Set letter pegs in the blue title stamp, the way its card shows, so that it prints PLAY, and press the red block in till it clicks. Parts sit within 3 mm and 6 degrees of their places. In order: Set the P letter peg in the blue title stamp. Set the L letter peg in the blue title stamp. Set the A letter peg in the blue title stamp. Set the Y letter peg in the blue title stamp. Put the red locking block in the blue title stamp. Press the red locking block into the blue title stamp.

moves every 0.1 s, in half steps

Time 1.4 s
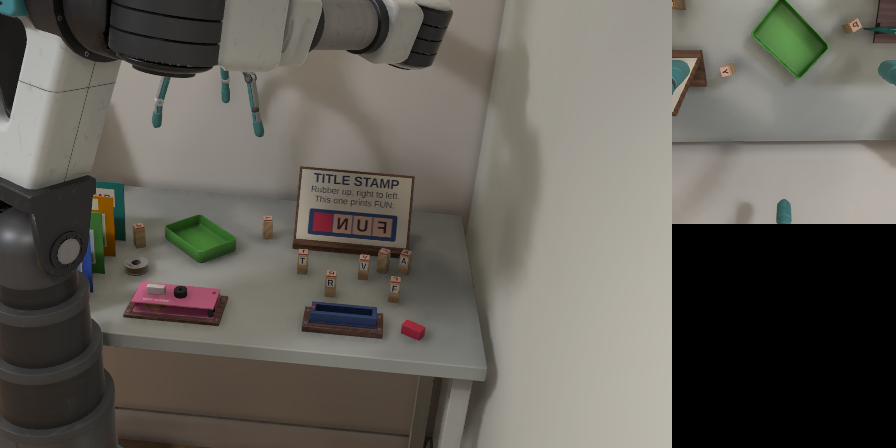C528 R459617556500600500417500556175t500404700i583548700m417548700e529561505

R498498499
R495502496500498500500t500506500i495497500m505497500
R490510492500496500500t500512500i490494500m510494500
R485518488500492500500t500512500i490494500m510494500
R481524487499488502500t500511500i491495500m509495500
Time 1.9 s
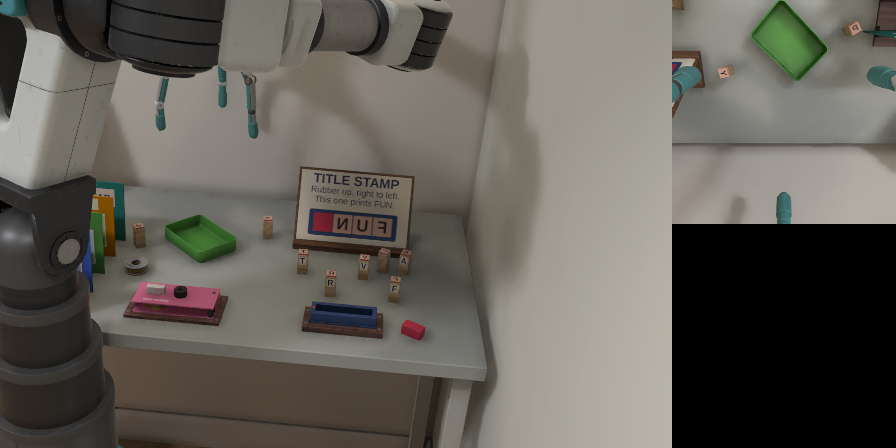C528 R458619555500600500416500554156t500416700i573542700m427542700e529562505

R479526482499478504500t500511500i490495500m510495500
R475524479498468506500t500511500i491495500m509495500
R471522473497452508500t500511500i491495500m509495500
R469522473496440511500t500511500i491494500m509494500
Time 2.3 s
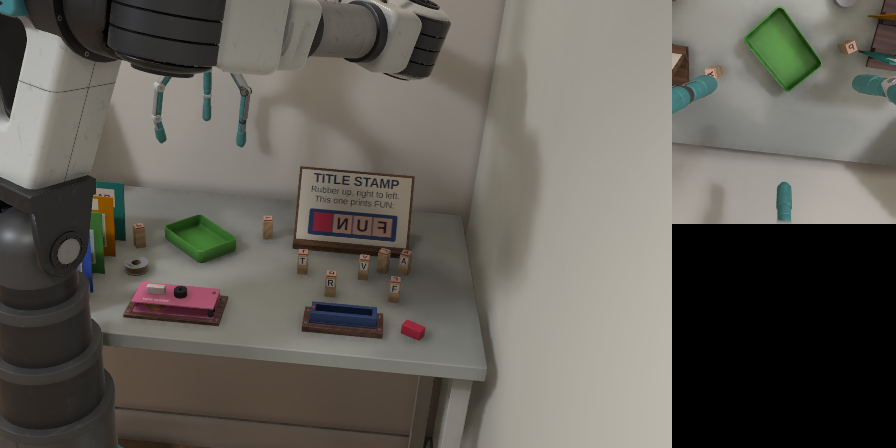C528 R454623552497600499408498540129t500430700i562536700m438536700e529565505

R467522472497428514500t500511500i491494500m509494500
R465522471499422516500t500511500i490494500m510494500
R466522469501418517500t500511500i490495500m510495500
R466522469502416518500t500511500i490495500m510495500
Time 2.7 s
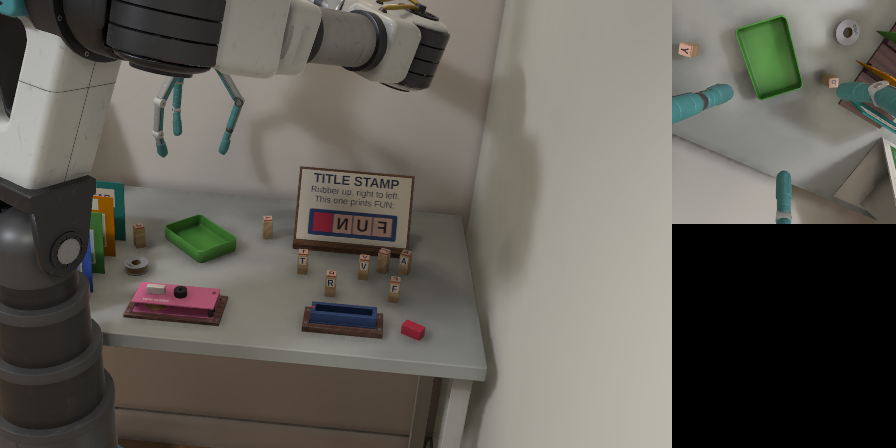C528 R449626548491599495400491504103t500443700i551529700m449529700e529569503

R465524467504412520500t500512500i490494500m510494500
R464526469505410523500t500512500i490494500m510494500
R464528469507408523500t500512500i490494500m510494500
R464530469511408525500t500512500i489494500m511494500
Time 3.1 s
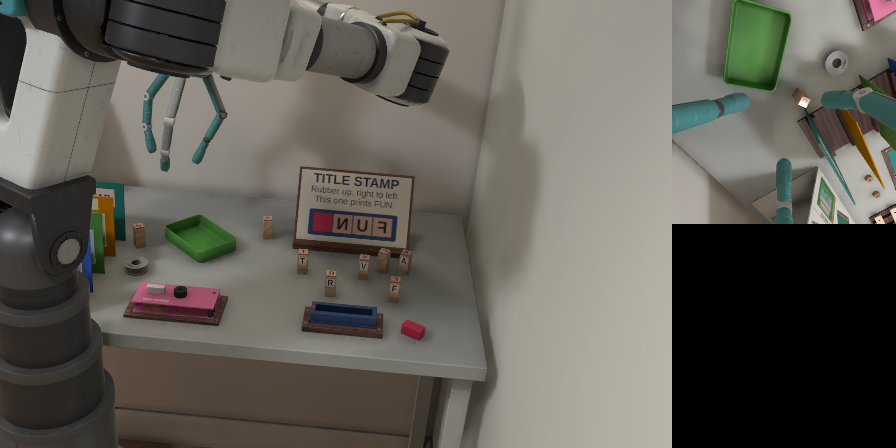C528 R444630542483598491413480456073t500459700i538522700m462522700e529574501

R466534469512408525500t500512500i489494500m511494500
R468538470514408528500t500511500i489494500m511494500
R472546476516406529500t500506500i495497500m505497500
R477552481519408532500t500503500i495497500m505497500
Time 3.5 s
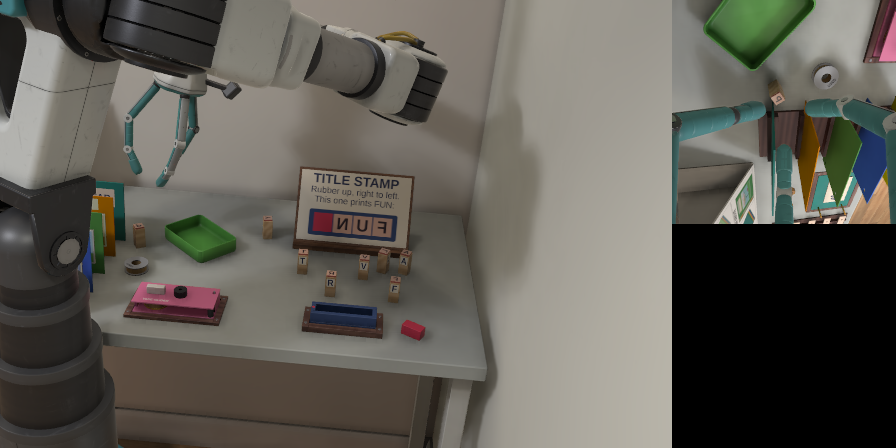C528 R437637537473595485457474414040t500475700i524514700m476514700e529580498

R486556487517418529500t500504499i495497499m505497499
R490558492515434524500t500509498i489493497m511493497
R495548496511456517500t500499500i499500500m501499500
R496530499508476509500t500496501
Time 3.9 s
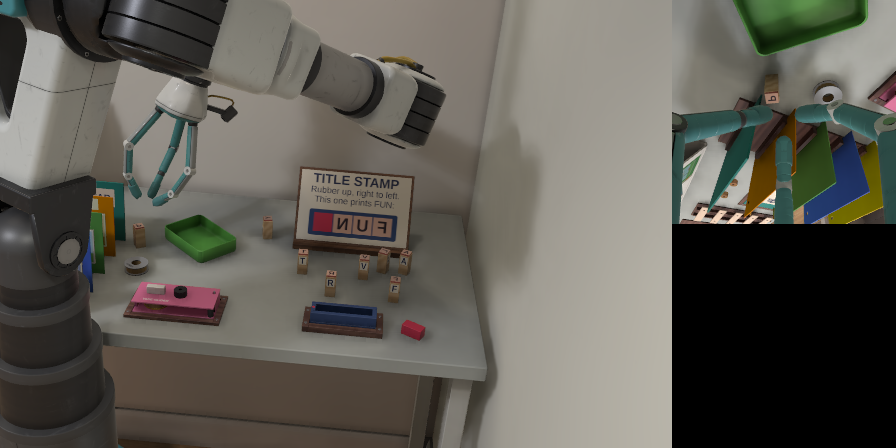C528 R435646535466592481498479402024t500481699i516509698m484509698e529586495

hold
R498502499i502501500
Rm499501500
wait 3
R496496499
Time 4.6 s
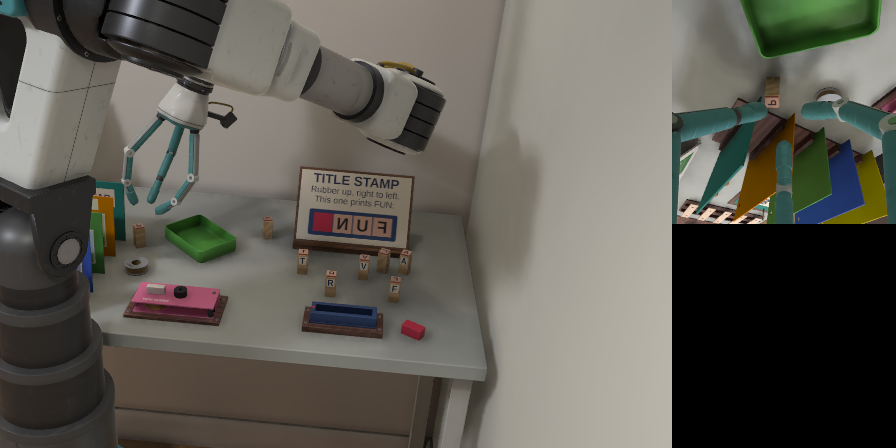C528 R435648535466592481503481402035t500476700i521512699m479512700e529587494

R496496501
hold
hold
hold
R496502499t500501500
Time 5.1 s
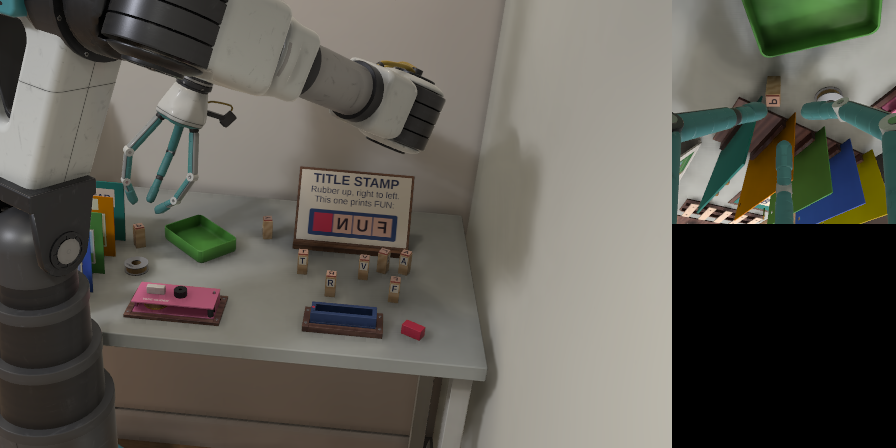C528 R435648535466592481503481402035t500476700i521512699m479512700e529587494

R487518502t500503499i498498499m503498499
R476540502t500506498i493496498m507496498
R469552504t500501500i499499500m501499500
R468556502501498498500t500504499i496498499m504497499
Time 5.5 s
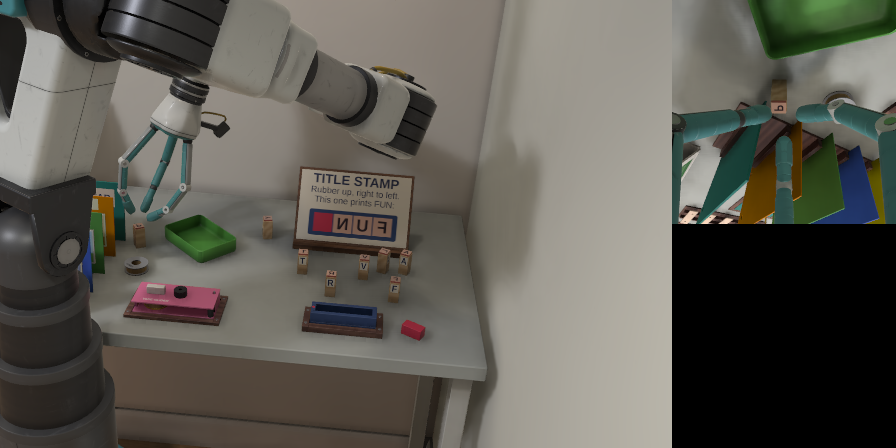C528 R431654535466592481503480402027t500480699i517510698m483510699e527590495

R477552500t500498501i502501501m497501501
R485542501i502501501m498501501
R494528500
hold
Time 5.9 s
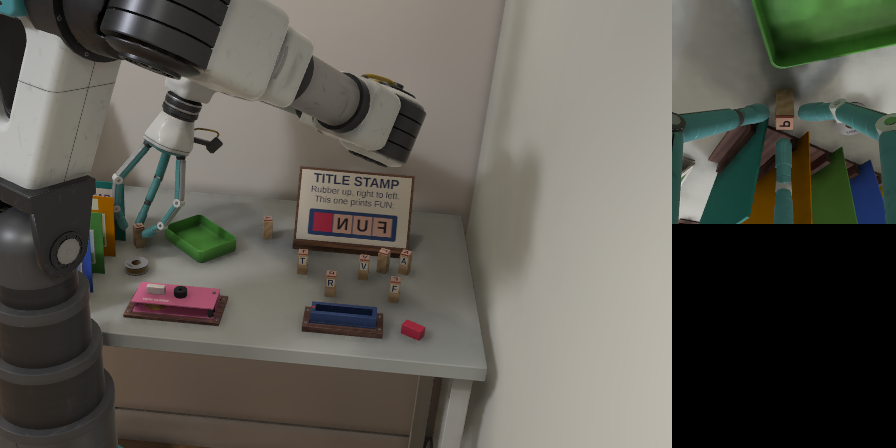C528 R429661535466592481504481402030t500479699i518511699m482510699e524593495

hold
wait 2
Rt500502500i498499500m503499500
Rt500505500i496498500m505498500
hold
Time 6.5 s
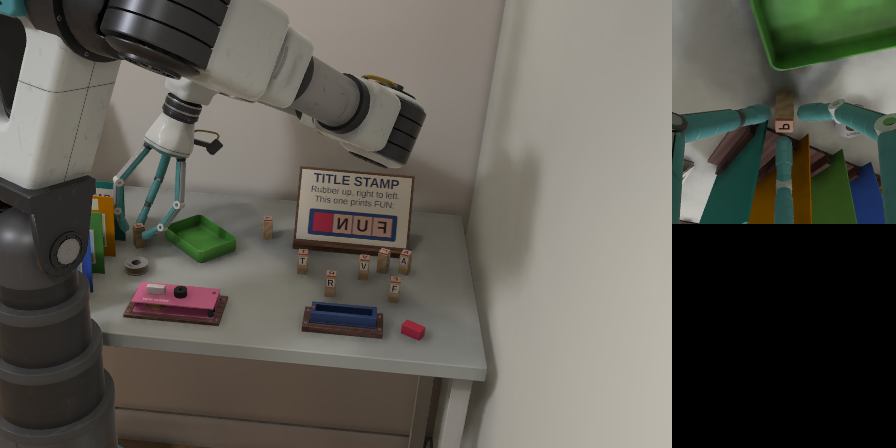C528 R429661535466592481503481402027t500480699i518510699m483510700e524593495

Rt500505500i496498500m504497500
Rt500504500i496498500m503498500
Rt500501500i499499500
Rt500504499i494496498m506497498
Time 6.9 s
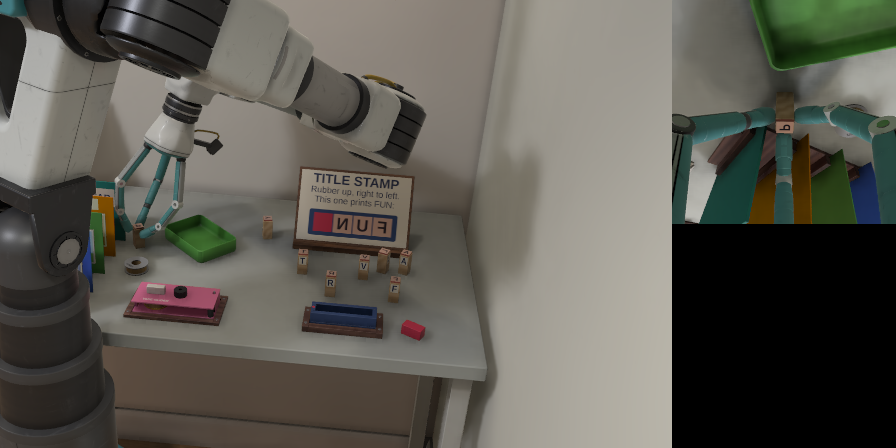C528 R429661535466592481503481402017t500485700i514509700m488507699e524593495

Rt500505498i494495497
R497496501t500506498i493495498m506497498
R499476504500498500500i495495499m504498499
R506454508503494499500t500504499i496496499m503498499
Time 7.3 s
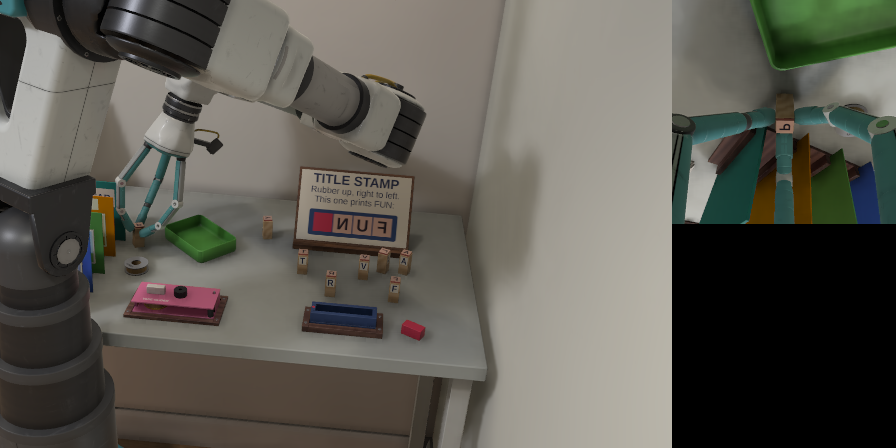C528 R429660536466592481504481402014t500486699i513508700m491506699e524593495

R525436519505482498500i495495498m502498499
R550432526510470497500
R576442524512456496500
R593456513514446496500
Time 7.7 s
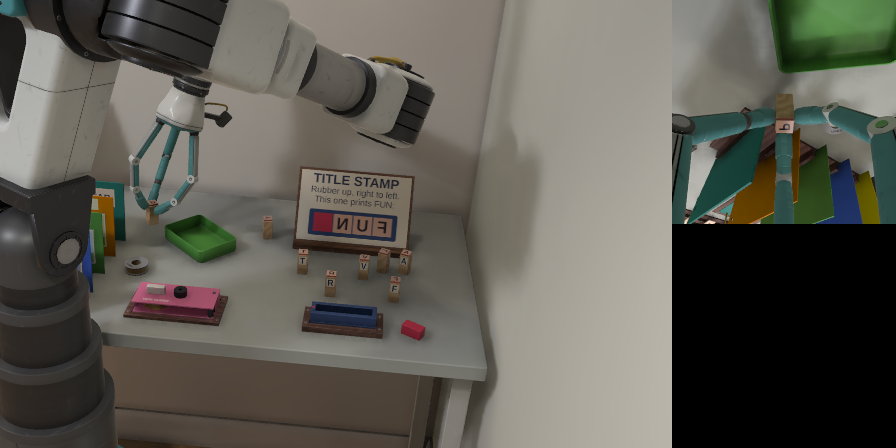C528 R437650539470594481517485403014t500486699i513508700m490505699e527586497

R602470499515440494500
R604478487515438494500
R605484472513436494500
R602488461511436493500
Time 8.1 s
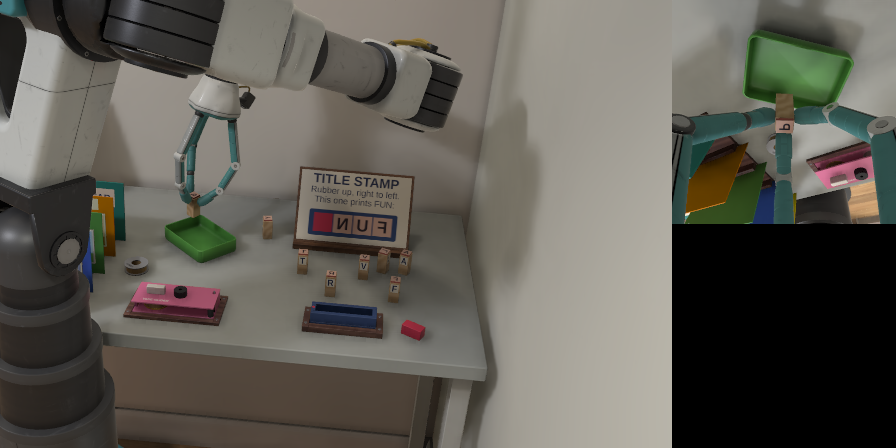C528 R455647538480596480549492413014t500486699i513508700m490505699e535578493

R594492448508436494500
R583498437508438494500
R562508437506448496500
R536514443503460497500
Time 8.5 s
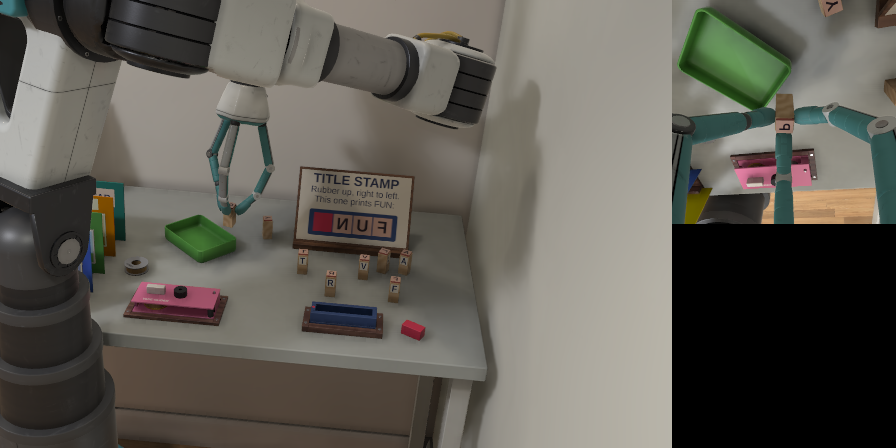C528 R469646530489597480574495433014t500486699i513508700m490505699e543574484

R517514462501476498500
R505508480
Ri496494498m502499500
hold
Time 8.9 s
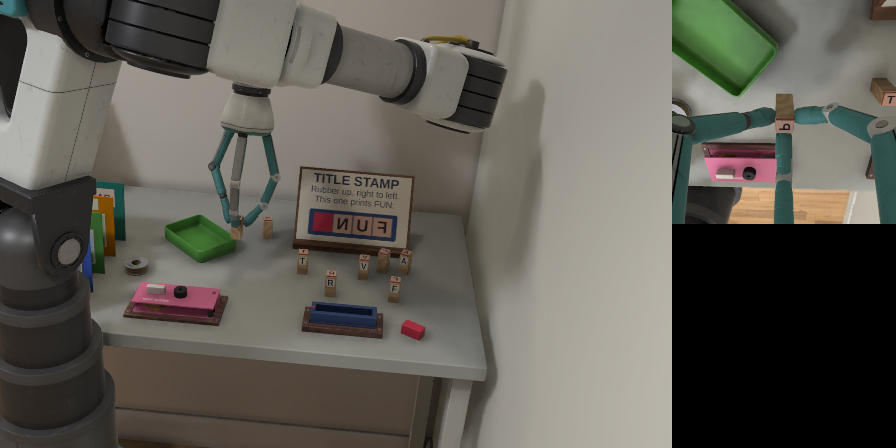C528 R472648524493598480582495443014t500486699i513508700m490505699e545574481

hold
B499500500
B490500500
B475501500
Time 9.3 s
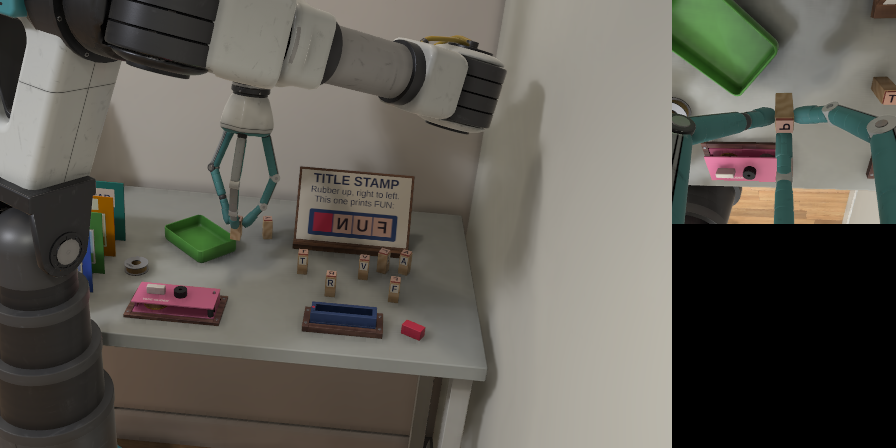C528 R472649523492598479582494443014t500486699i513508700m490506699e544574480

B461501500
B454501500
B456501499
B467501499
